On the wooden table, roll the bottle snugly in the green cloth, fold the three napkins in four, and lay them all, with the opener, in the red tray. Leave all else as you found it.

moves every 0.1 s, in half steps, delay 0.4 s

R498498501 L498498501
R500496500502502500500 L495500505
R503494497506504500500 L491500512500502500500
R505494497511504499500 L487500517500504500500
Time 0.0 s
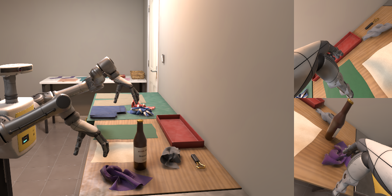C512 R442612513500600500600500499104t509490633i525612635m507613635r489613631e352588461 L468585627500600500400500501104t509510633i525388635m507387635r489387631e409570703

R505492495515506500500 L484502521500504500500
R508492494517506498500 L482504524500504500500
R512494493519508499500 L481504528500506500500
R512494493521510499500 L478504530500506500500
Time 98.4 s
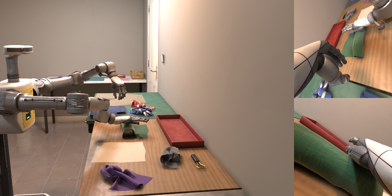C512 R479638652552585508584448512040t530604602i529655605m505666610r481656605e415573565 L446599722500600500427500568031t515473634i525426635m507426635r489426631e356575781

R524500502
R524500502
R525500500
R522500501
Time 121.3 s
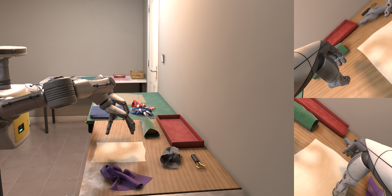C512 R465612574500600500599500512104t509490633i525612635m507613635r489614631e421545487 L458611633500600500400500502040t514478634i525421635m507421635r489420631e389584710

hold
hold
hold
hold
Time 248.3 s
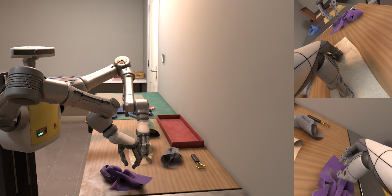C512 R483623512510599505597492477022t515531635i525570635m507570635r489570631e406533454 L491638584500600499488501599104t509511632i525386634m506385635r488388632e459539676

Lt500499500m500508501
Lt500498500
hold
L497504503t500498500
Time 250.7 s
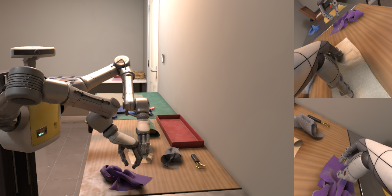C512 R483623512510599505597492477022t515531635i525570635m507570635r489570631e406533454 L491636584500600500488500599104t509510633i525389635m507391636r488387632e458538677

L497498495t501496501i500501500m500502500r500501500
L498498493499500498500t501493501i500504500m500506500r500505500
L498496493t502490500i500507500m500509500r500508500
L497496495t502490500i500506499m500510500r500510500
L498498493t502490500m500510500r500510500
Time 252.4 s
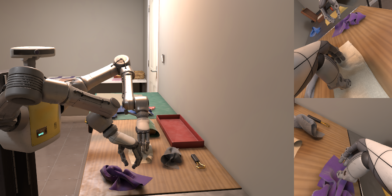C512 R483623512510599505597492477022t515531635i525570635m507570635r489570631e406533454 L491634581500600499488501599059t513486634i525410636m507410635r488409632e459537675

L496510499
L498516500
L498518500
L496512499
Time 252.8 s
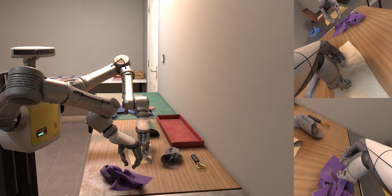C512 R483623512510599505597492477022t515531635i525570635m507570635r489570631e406533454 L491634581501600499488502599062t512488634i525410636m507410635r488409632e459537675

hold
hold
hold
L498500501
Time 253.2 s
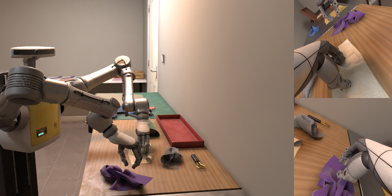C512 R483623512510599505597492477022t515531635i525570635m507570635r489570631e406533454 L491637581500600499488501599062t512488634i525410636m507410635r488409632e460539674

L498504500
L498506500
L498506500
L498508501
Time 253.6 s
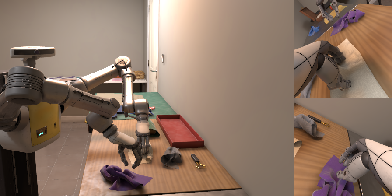C512 R483623512510599505597492477022t515531635i525570635m507570635r489570631e406533454 L491638581501600499488502599062t512488634i525410636m507410635r488409632e460539674

L498506501
hold
L498506501498500500500
Li499500499
hold
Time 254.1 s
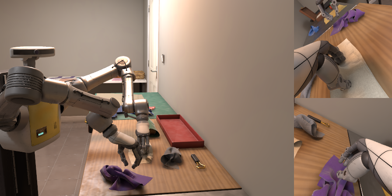C512 R483623512510599505597492477022t515531635i525570635m507570635r489570631e406533454 L491638581501600499488501599062t512488634i525410636m507410635r488409632e460539674

hold
Li500500501
Lt501496500i500504500m500503500r500503500
Lt501495500i500505500m500505500r500505500
Li500505500r500505500
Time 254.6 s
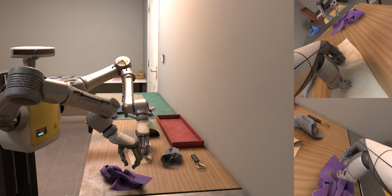C512 R483623512510599505597492477022t515531635i525570635m507570635r489570631e406533454 L491638581501600499488501599062t512488634i524410635m507410635r488409632e460539674

L498506500t501495500i500505500m500505500r500505500
Li500504500m500505500r500505500
Li500505500m500505500r500505500
Lt501495500m500505500r500506500
Lt501494500i500504500m500505500r500506500
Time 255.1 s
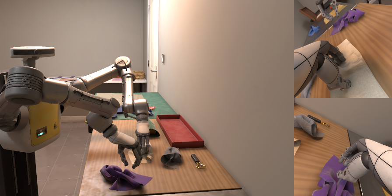C512 R483623512510599505597492477022t515531635i525570635m507570635r489570631e406533454 L491638581501600499488501599057t512487634i524414635m507414635r489414632e460539674

Li500504500m500505500r500506500
Li500504500m500505500r500506500
Lt501494500i500504500m500505500r500506500
L498504501i500504500m500505500r500506500
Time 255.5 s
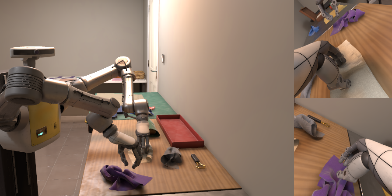C512 R483623512510599505597492477022t515531635i525570635m507570635r489570631e406533454 L491638581501600499488501599050t513487634i524420635m507420635r489420632e460539674

Lt501494500i500504500m500505500r500506500
Lt501494500i500504500m500505500r500506500
L496506499t501494500i500504500m500505500r500506500
Lt501494500i500504500m500505500r500506499
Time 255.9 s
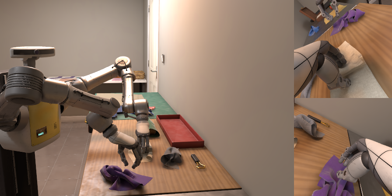C512 R483623512510599505597492477022t515531635i525570635m507570635r489570631e406533454 L491638581501600499488501599043t513484634i524424635m507426635r489428632e460539674

Lt501494500i500504500m500505500r500506499
Lt501494500i500504500m500505500r500506500
Lt501493500i500504500m500505500
Lt501493500i500505500m500505500r500505500
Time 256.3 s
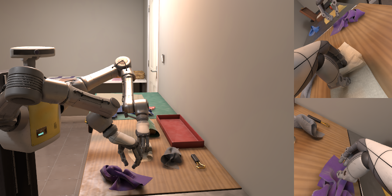C512 R483623512510599505597492477022t515531635i525570635m507570635r489570631e406533454 L491638581501600499488502599034t513481634i524429635m507433635r489436632e460539674

L498506501t501493500i500505500m500505500r500506500
Lt501492500i500505500m500505500
L498506500t501492500i500505500m500505500
L498504500t501491500i500505500m500506500
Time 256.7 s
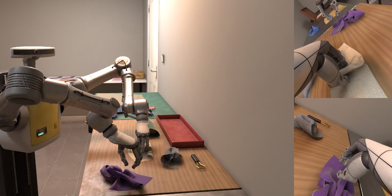C512 R483623512510599505597492477022t515531635i525570635m507570635r489570631e406533454 L491638581501600499488501599025t514478634i524434635m507439635r489443632e460539674

Lt501497500i500506500
L498506500i500506500
Li500506498
Lt502484497i499506497m499504498
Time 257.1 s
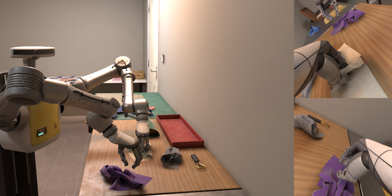C512 R483623512510599505597492477022t515531635i525570635m507570635r489570631e406533454 L491638581501600499488501599014t515472635i524440636m507445636r489449632e460539674

Lt503472492i498509495m499507496
Lt504463486i497511493m499509494
L498504501t504465486i497513494
Lt504466486
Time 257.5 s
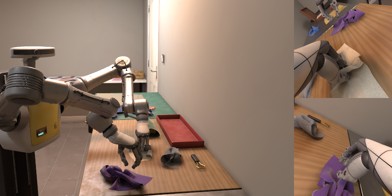C512 R483623512510599505597492477022t515531635i525570635m507570635r489570631e406533454 L491638581501600498488502599006t515470635i524448635m507449636r489449632e460539674

Lt504467487
Lt504467486i498516492
L498506501t504467486
Lt504467486
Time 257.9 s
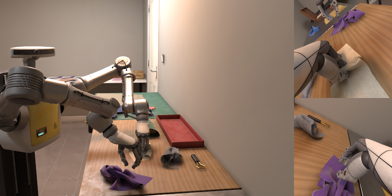C512 R483623512510599505597492477022t515531635i525570635m507570635r489570631e406533454 L491638581501600498488502599000t516464634i524449635m506448636r489449632e460539675

Lt504468486
L498504500t504468486i496516492
Lt504468486
Lt504468486
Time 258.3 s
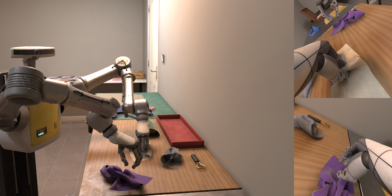C512 R483623512510599505597492477022t515531635i525570635m507570635r489570631e406533454 L491638581501600498488502599000t516464634i524448635m506447636r489449632e460540675

Lt504468487
L496506501t504468487
Lt504468487
Lt504468487
L498504501t504468487
Lt504468487
Lt504468486
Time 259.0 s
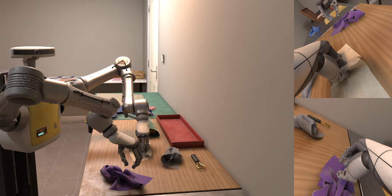C512 R483623512510599505597492477022t515531635i525570635m507570635r489570631e406533454 L491638581501600498488502599000t516464634i525448635m506447636r489449632e460540675

Lt504468486
L496506499t504468486
Lt504468487
Lt504468487
Lt504468487
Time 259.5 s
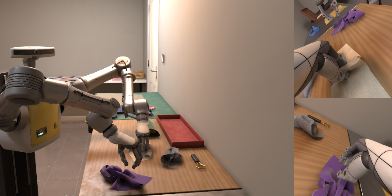C512 R483623512510599505597492477022t515531635i525570635m507570635r489570631e406533454 L491638581501600498488502599000t516464634i525448635m506447636r489449632e460540675

Lt504468487
Lt504468487
Lt504468487
L498498500t504468487
L498494500t504468487
L496488499502500500500t504468487i495515493m500512494
L496480501t504468487
L498476500502500500500t504468487
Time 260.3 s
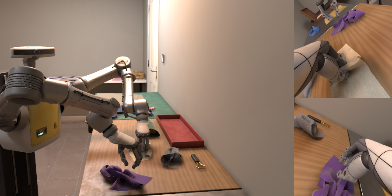C512 R483623512510599505597492477022t515531635i525570635m507570635r489570631e406533454 L491638581501600498488502599000t516464634i525448635m506447636r489449632e460540675

L498478500501500502500t504467486i494516492
L496480499t504467486
L496482499502500500500t504467486
L496488499t504467486
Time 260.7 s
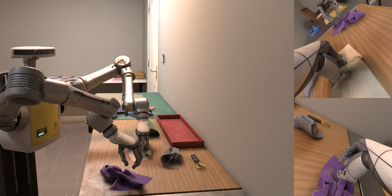C512 R483623512510599505597492477022t515531635i525570635m507570635r489570631e405533454 L491635581501600499488501599000t516463634i526449635m508446637r489449632e459538675

L498494500t504467486
Lt504467486
Lt504467486
Lt504467486
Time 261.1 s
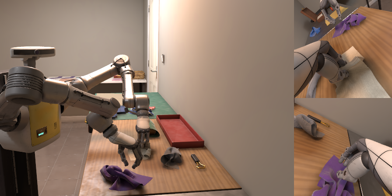C512 R483623512510599505597492477022t515531635i525570635m507570635r489570631e406533454 L491631581500600500488500599000t516463634i525449635m508446637r489449632e458536676

L496492499t504467486
L496482499t504467486
L498470500t504467486e494490500
L499462498t504467486e493490502
L499456498t504467486e493490504
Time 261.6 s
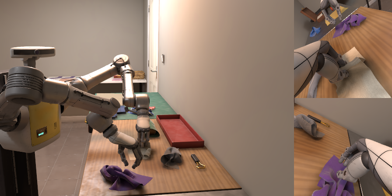C512 R483623512510599505597492477022t515531635i525570635m507570635r489570631e406533454 L491631581500600500488500599000t516463634i525448635m508446637r489449632e458536676

L500454498t504467486e493490504
L503454497t504467486e493490502
L503454497t504467486e494490500
L505456497500500500500t504467486e494490500
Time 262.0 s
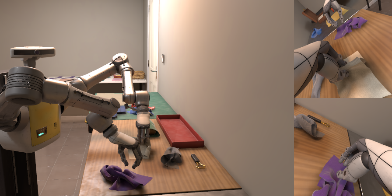C512 R483623512510599505597492477022t515531635i525570635m507570635r489570631e405533454 L491625581500600500488500599000t516463634i525448635m508446637r489449632e456534677

L505456495t504467486
L508456494t504467486
L512458493t504467486
L510466492t504467486
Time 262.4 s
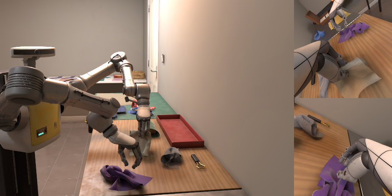C512 R483623512510599505597492477022t515531635i525570635m507570635r489570631e406533454 L492615580500600500488500599000t516463634i525448635m508446637r489449632e454532678

L507474496t504467486
L505482497t504467486
Lt504467486
Lt504467486
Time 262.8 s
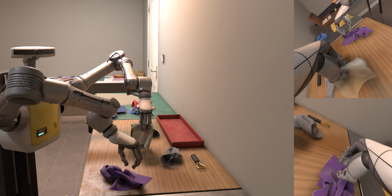C512 R483623512510599505597492477022t515531635i525570635m507570635r489570631e406533454 L494606579500600500488500599000t516463634i525448635m508446637r489449632e453530678

Lt504467486
Lt504467486
Lt504467486
Lt504467486
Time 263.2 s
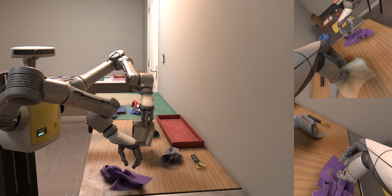C512 R483623512510599505597492477022t515531635i525570635m507570635r489570631e406533454 L496602579500600500488500599000t516463634i525448635m508446637r489449632e453529677

Lt504467486
Lt504467486
Lt504467486
Lt504467486
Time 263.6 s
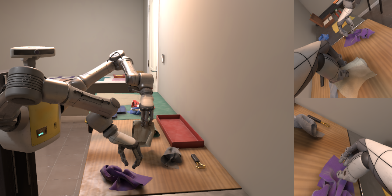C512 R483623512510599505597492477022t515531635i525570635m507570635r489570631e406533454 L496602578500600500488500599000t516463634i525448635m508446637r489449632e453529677

Lt504467486
Lt504467486
Lt504467486
Lt504467486
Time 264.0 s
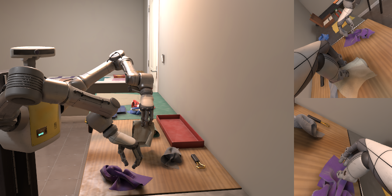C512 R483623512510599505597492477022t515531635i525570635m507570635r489570631e406533454 L496602578500600500488500599000t516463634i525448635m508446637r489449632e453529677

Lt504467486
L500496498498500500500t504467486
L511492497t504467486
L520490493498500500500t504467486
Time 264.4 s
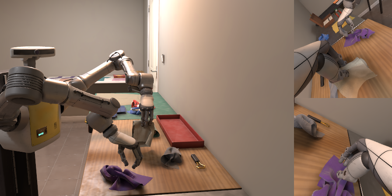C512 R483623512510599505597492477022t515531635i525570635m507570635r489570631e406533454 L496602578500600500488500599000t516463634i525448635m508446637r489449632e453529677

L529488491496500499500t504467486
L533488492496500499500t504467486e515506481
L537486491494500499500t504467486e517506480
L544486488494500499500t504467486
L550486490492500498500t504467486
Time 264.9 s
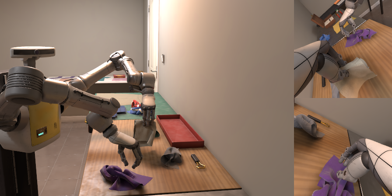C512 R483623512510599505597492477022t515531635i525570635m507570635r489570631e406533454 L499601578500600499488501599000t516463634i525448635m508446637r489449632e454530677

L554488491492500498500t504467486
L555490493490500498500t504467486
L557492494490500498500t504467486
L556494498490498498500t504467486e525526475
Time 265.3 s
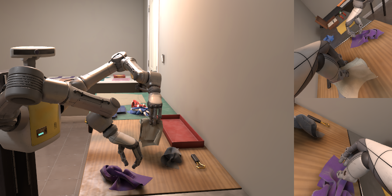C512 R483623512510599505597492477022t515531635i525570635m507570635r489570631e406533454 L508599575500600495488505599000t516463634i525448635m508446637r489449632e457532673

L558498498490498498500t504467486e523526475
L560500500490500498500t504467486e525534473
L562502501488500497500t504467486e528540472
L564506501488498497500t504467486
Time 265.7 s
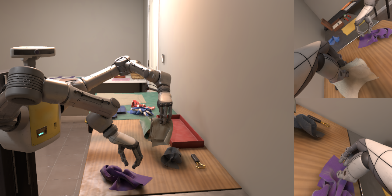C512 R483623512510599505597492477022t515531635i525570635m507570635r489570631e406533454 L520597573501599488488512599000t516463634i525448635m508446637r489449632e462538670

L563508503488498497500t504467486
L559508504488498497500t504467486
L552510505486498497500t504467486
L546512505486498497500t504467486
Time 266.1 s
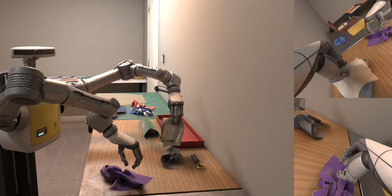C512 R483623512510599505597492477022t515531635i525570635m507570635r489570631e405533454 L534597572502598480488520597000t516463634i525448635m508446637r489449632e467544664

L540520512486498497500t504467486
L532534522486498497500t504467486e515560491
L523544532484500496500t504467486e509576506
L512544542486500497500t504467486
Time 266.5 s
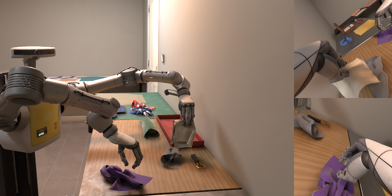C512 R483623512510599505597492477022t515531635i525570635m507570635r489570631e405533454 L548599573503596471487529595000t516463634i525448635m508446637r489449632e472554658

L502538548488500497500t504467486
L494528550490500498500t504467486e490548531
L488522555492500498500t504467486e487548536
L487522559492500498500t504467486e487530534
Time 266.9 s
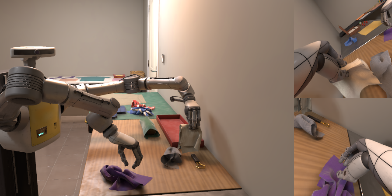C512 R483623512510599505597492477022t515531635i525570635m507570635r489570631e405533454 L556606577505592461487539591000t516463634i525448635m509446637r489449632e475566658

L490520557494500500500t504467486e489524528
Re504502501 L490516549496500501500t504467486e491530520
L491516543t504467486e490528516
L492516539498500500500t504467486
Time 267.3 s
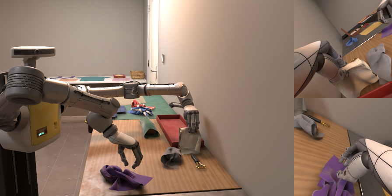C512 R483623512510599505597492477022t515531635i525570635m507570635r489570631e405533454 L556614588507589454488546588000t516463634i525448635m509446637r489449632e472576667

L491512535t504467486
L492510531t504467486
L494508525t504467486
L493506521t504467486
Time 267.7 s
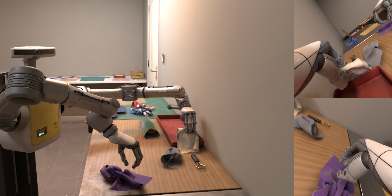C512 R483623512510599505597492477022t515531635i525570635m507570635r489570631e405533454 L555618599507587451488550586000t516463634i525448635m509446637r489449632e469581674

L494504515t504467486
Lt504467486
Lt504467486
Lt504467486
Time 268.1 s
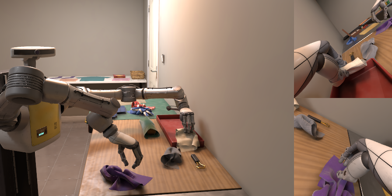C512 R483623512510599505597492477022t515531635i525570635m507570635r489570631e405533454 L554621607507586450488550585000t516463634i525448635m509446637r489449632e467584677

Lt504467486
Lt504467486
Lt504467486
Lt504467486
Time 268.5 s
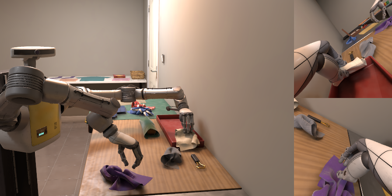C512 R483623512510599505597492477022t515531635i525570635m507570635r489570631e405533454 L554622609507586450488550586000t516463634i525448635m509446637r489449632e467584678

L496496499t504467486
Lt504467486
Lt504467486
Lt504467486
Lt504467486
L498498501t504467486
L496500507t504467486
L496502509t504467486
L496502509t504467486
L496502509t504467486
L496502509t504467486
